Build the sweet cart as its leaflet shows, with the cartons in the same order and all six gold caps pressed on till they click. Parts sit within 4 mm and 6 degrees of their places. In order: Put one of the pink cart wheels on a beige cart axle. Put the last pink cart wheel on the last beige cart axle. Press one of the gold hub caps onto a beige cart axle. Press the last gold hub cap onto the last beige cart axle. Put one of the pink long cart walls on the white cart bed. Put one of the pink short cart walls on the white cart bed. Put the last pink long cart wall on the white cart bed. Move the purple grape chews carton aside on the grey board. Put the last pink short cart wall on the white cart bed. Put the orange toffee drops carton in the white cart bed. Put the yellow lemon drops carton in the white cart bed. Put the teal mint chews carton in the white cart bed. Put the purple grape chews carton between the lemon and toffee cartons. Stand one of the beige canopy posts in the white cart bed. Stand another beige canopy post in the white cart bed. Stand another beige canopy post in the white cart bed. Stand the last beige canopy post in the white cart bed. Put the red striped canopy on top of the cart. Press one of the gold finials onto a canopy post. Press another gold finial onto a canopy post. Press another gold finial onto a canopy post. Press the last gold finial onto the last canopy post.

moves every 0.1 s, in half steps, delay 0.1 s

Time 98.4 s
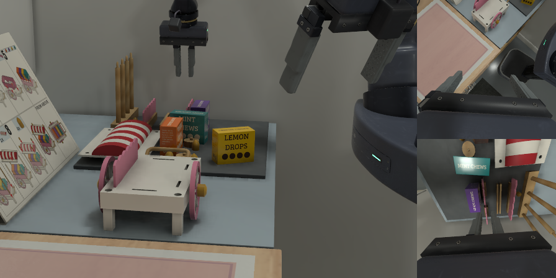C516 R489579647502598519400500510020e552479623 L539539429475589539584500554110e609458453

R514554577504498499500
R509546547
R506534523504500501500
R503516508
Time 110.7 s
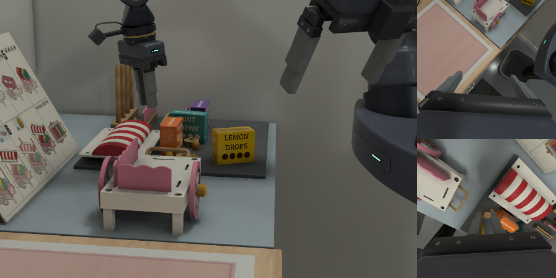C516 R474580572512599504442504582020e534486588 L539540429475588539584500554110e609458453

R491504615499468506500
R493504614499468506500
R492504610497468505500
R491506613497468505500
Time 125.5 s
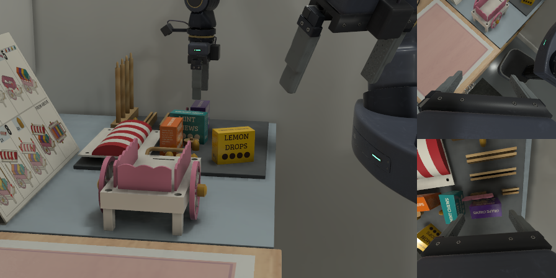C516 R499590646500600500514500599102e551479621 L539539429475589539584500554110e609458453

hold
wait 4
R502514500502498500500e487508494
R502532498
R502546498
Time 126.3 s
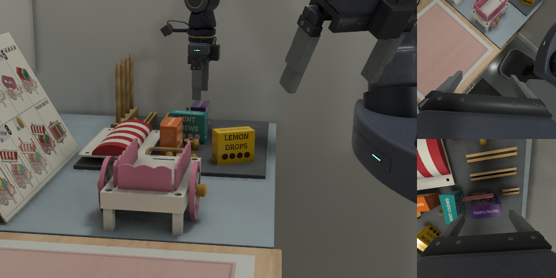C516 R499591646500600500514500599102e550479620 L539539429475589539584500554110e609458453

R502548502
R504532499
R502508500500498500500
hold
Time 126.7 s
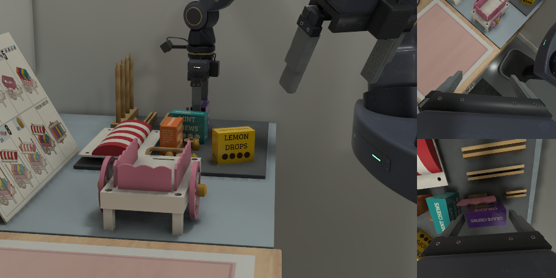C516 R499600646500600501513499599102e546484621 L539539429475589539584500554110e609458453

R502498502500500500460
R502500500500500500460
R502500500500500500460
R502498500500500500460
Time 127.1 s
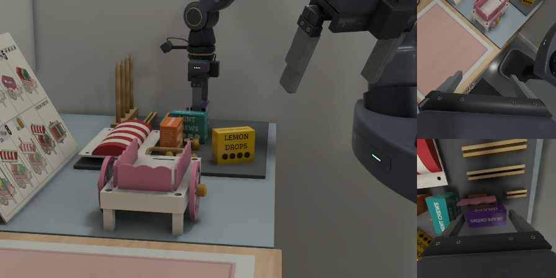C516 R499600646500600501513499599102e546484621 L539539429475589539584500554110e609458453

R502498500500500500460
R502498500500500500490
R502498500500500500490
R502498500500500500490
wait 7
R502470500
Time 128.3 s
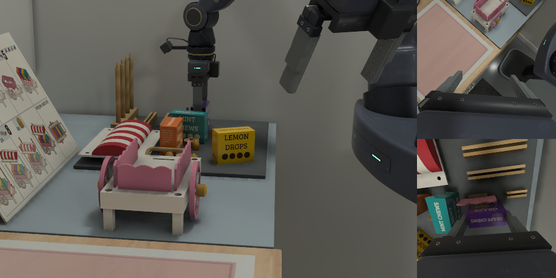C516 R499600646501600501512499599082e546484621 L539539429475589539584500554110e609458453

R504444499
R515434492
R530442481
R550454470500498500500
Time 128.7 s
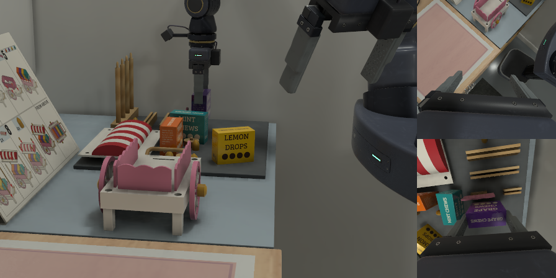C516 R499593646500600501512499599082e551479619 L539539429475589539584500554110e609458453

R570466457
R580482452
R578498452500498498500
R569520459
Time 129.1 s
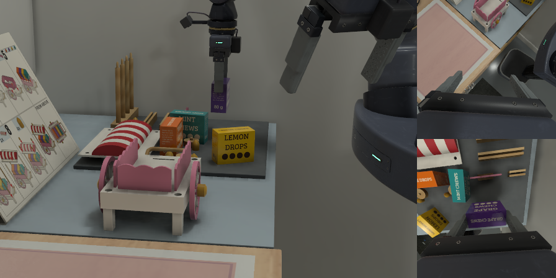C516 R513584637500600501512499599082e563468616 L539539429475589539584500554110e609458453

R552540470
R532554481500498500500
R517556491
R510542497
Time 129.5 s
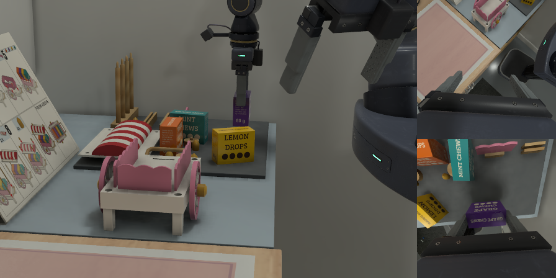C516 R524590630501600501511499599082e564467615 L539539429475589539584500554110e609458453

R504522499
R502506500
hold
hold
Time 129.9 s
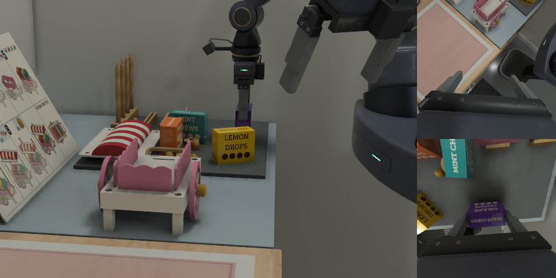C516 R525598629501600501510499600082e560470616 L539539429475589539584500554110e609458453

R500500500
R500504500
R502506500
R502506500
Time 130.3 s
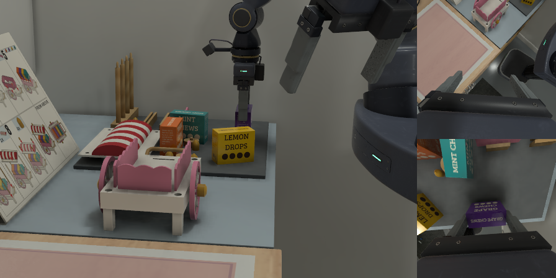C516 R525599629501600501510499600082e559471616 L539539429475589539584500554110e609458453

R502508500
R502508500
R502504500
R502498500
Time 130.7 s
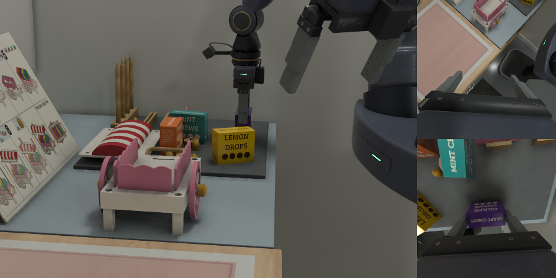C516 R525600629501600501510499600082e558472616 L539539429475589539584500554110e609458453

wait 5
R502500500500500500514
hold
hold
hold
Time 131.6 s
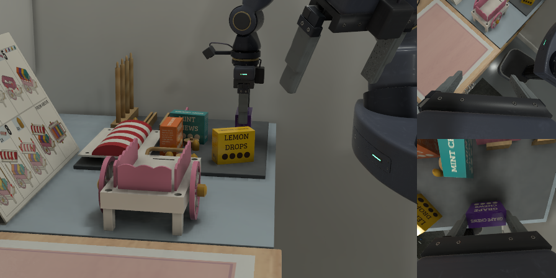C516 R525600629501600501510499600082e558472616 L539539429475589539584500554110e609458453

hold
hold
R500498502
hold
hold
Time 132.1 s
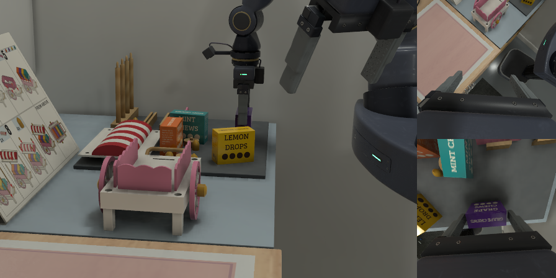C516 R525600629501600501510499600096e558472616 L539539429475589539584500554110e609458453

R502470500
R502442500500498500460
R502434500500486500460
R500444500500472500460
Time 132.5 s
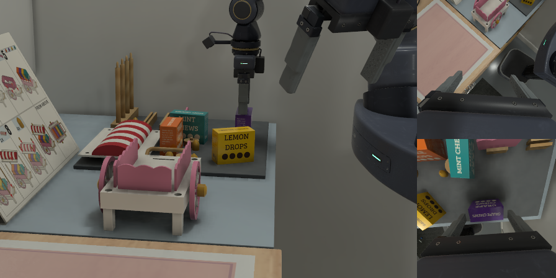C516 R525593629501600501508499600096e562468615 L539539429475589539584500554110e609458453

R494446503498466500500
R490446503498464500500
R485448506500462500460
R479448509500462500460
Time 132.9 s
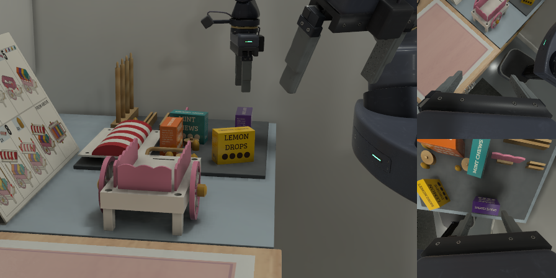C516 R524581630500600501482499598060e572463615 L539539429475589539584500554110e609458453

R472454512500464500464
R466462515500464500500
R458472516500462500500
R454480517500464500500
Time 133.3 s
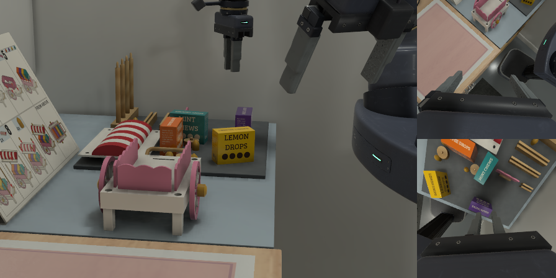C516 R517572632500600501458499591023e575463616 L539539429475589539584500554110e609458453

R450488518500464500500
R448496520500464500500
R448506520500464500500
R450512520498462500500
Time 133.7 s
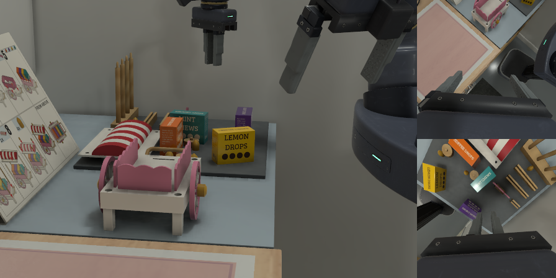C516 R505570637500600501432500573019e568466617 L539539429475589539584500554110e609458453

R454520517498462500500
R460528516500464502500
R466538513500464502500
R471544510500462500500
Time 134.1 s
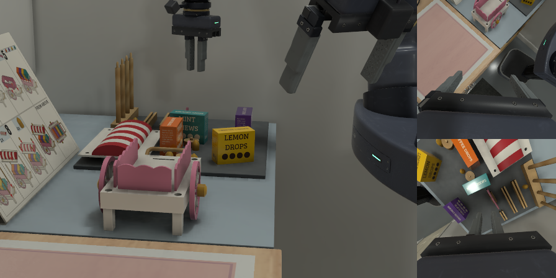C516 R496574640501600500416501554019e559473621 L539539429475589539584500554110e609458453

R481550509500462500500
R487552506500464502500
R490550503500466502500
R496544503500470502500
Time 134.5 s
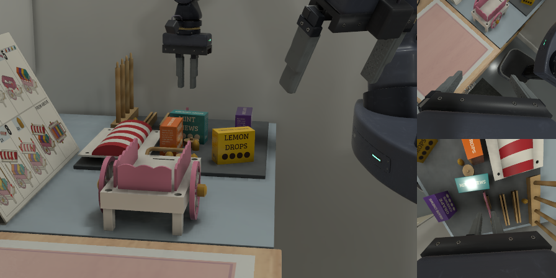C516 R490586642501600500403501525019e552481624 L539539429475589539584500554110e609458453

R500534500500476500500
R502522500500486500500
R502510500500494502500
hold
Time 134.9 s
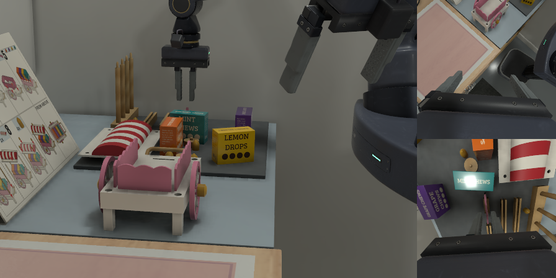C516 R490593642500600500401501510019e549485627 L539539429475589539584500554110e609458453

R502498500500500500500
hold
hold
hold
hold
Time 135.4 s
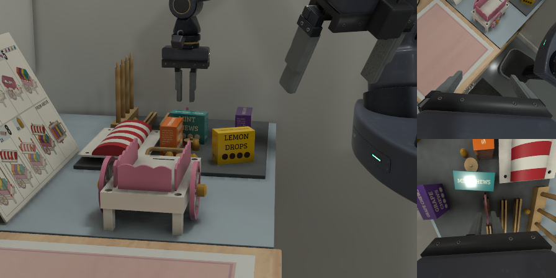C516 R490593642500600500400500510019e549485627 L539539429475589539584500554110e609458453

hold
R502518502
R502538502
R502546502
R502540502
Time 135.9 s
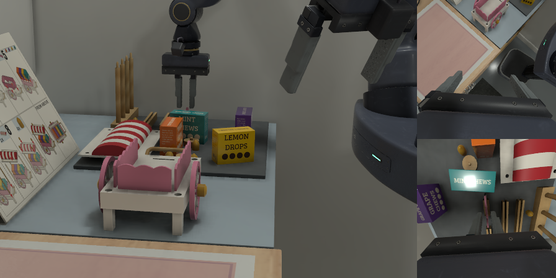C516 R490599642501600500400501510019e548488627 L539539429475589539584500554110e609458453

R502522502
hold
hold
R502498498500500500480
hold
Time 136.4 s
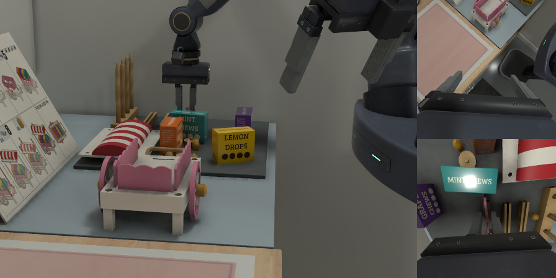C516 R490603642500600500401500510019e546491628 L539539429475589539584500554110e609458453

R500498500
hold
hold
hold
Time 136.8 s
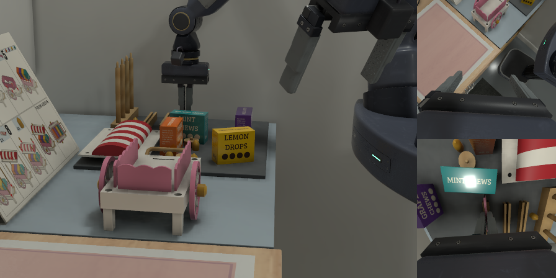C516 R490603642501600500401501510003e545491628 L539539429475589539584500554110e609458453

hold
hold
R502470500
R502438500500502500500
R503414493500514500500
